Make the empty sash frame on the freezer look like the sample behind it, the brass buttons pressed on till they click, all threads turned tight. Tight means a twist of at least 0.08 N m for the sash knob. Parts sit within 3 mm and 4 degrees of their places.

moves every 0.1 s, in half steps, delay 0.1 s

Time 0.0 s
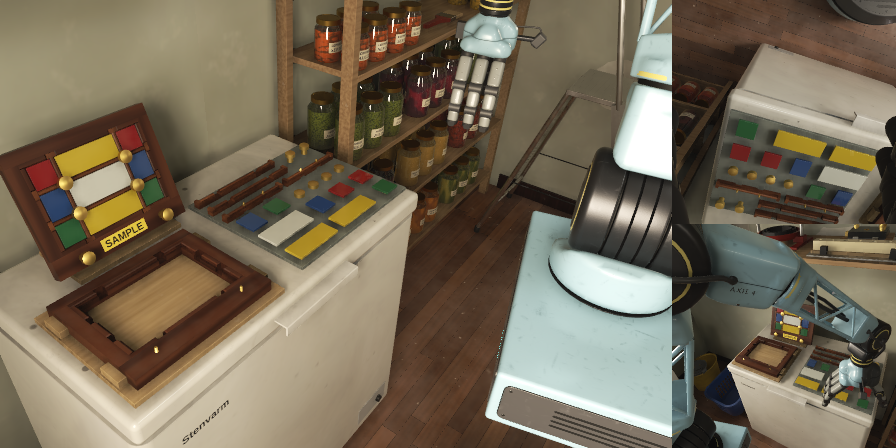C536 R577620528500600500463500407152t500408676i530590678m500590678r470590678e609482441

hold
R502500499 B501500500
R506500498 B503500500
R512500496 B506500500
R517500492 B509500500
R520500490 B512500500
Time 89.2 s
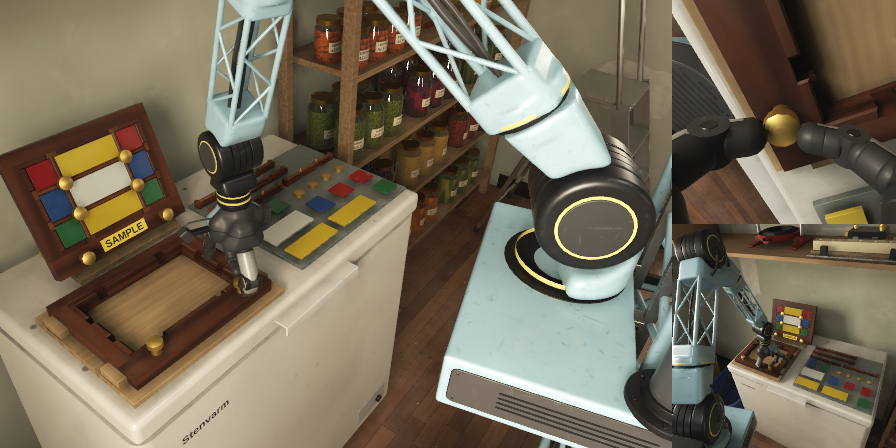C536 R461685460500600500483500599020t500476658i530601673m500519660r470609669e495511423

R503502498500614497500i500496502m500482490r500492505e471518434
R502502496502614499500i500496502r500493504
R502502496500614500500r500494503
R502502496500610500500
R502502496499600498500i500498501r500496502
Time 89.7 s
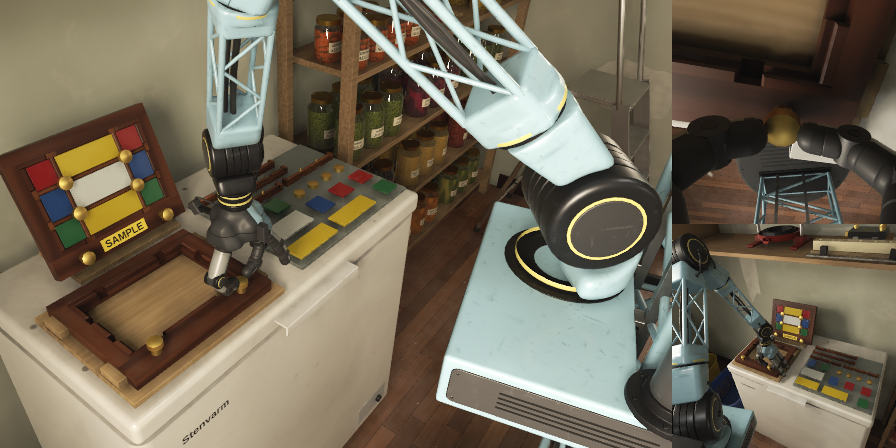C536 R461685459499600499573501568020t500476658i530597675m500519660r470599674e490516409

R502502496500590497500i500498501r500496502
R502502496502576499500
R500502497502564499500
R500502497500552500500e488518467
R500502497499546498500
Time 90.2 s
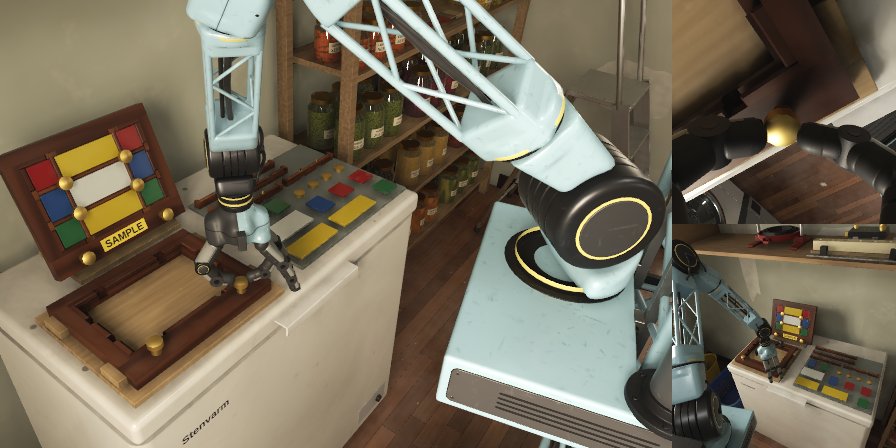C536 R461685459499600500599501515020t500476658i530595676m500519660r470596676e486520398

R500502497500542500500
R500502497500542500500
R500502497500542500500
R500502497499542498500
R500502497499542498500
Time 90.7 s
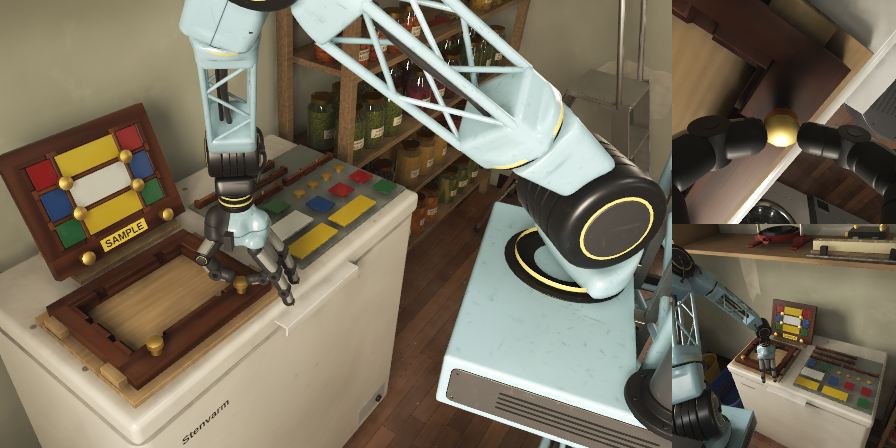C536 R461685459499600500597501477020t500476658i530595676m500519660r470596676e484523393

R500502497500542500500
R500502497502542499500
R502502499502540499500
R500502500500528500500
hold
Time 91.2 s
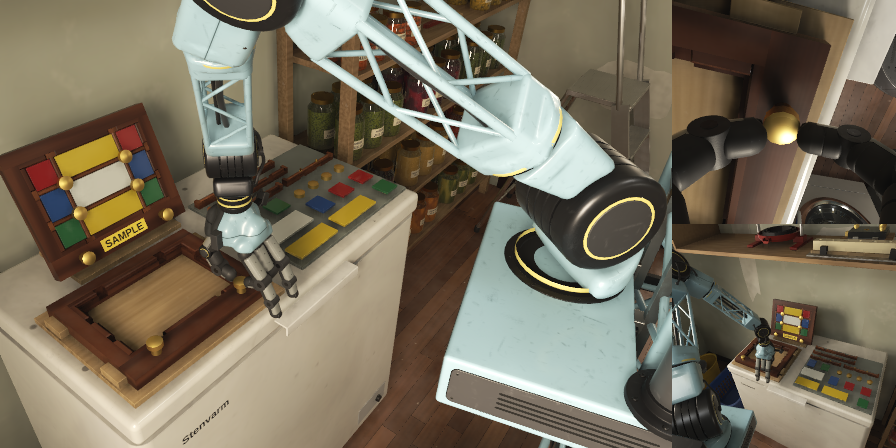C536 R461685458499600500587501450020t500476658i530595676m500519660r470596676e483526389

hold
Rt500509495m500485492r500499500
R501500502t500504498m500494497
R501498502t500499500m500500501r500501500
R502494503m500501500r500501500
R501480512t500499500
R498468527499502498500t500498500m500502500
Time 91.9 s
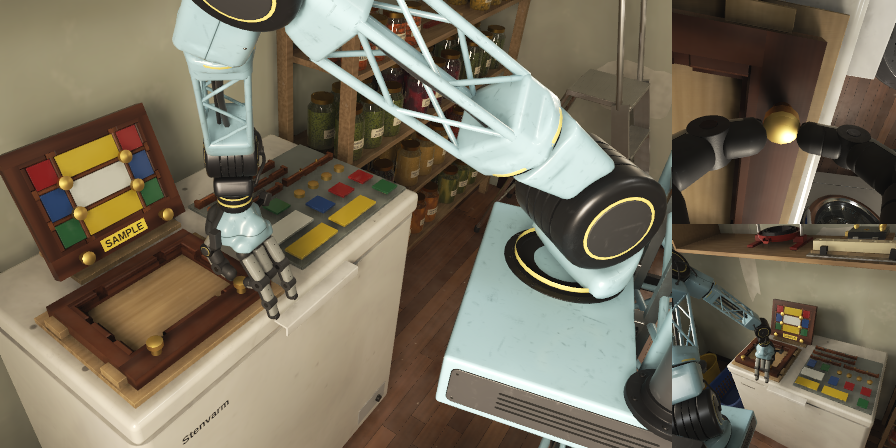C536 R461684459499600500586501449020t500476658i530595676m500519660r470596676e484525389

R490462560t500497500i500510495m500504500r500509495e495504516
R486468591498502497500t500496500i500517491m500506500r500516490e482520539
R481476617497502492500i500517490r500516490e470534563
R480482630496504491500i500516489r500516489e463544580
R479488636494504492500i500513490r500514490e460554590
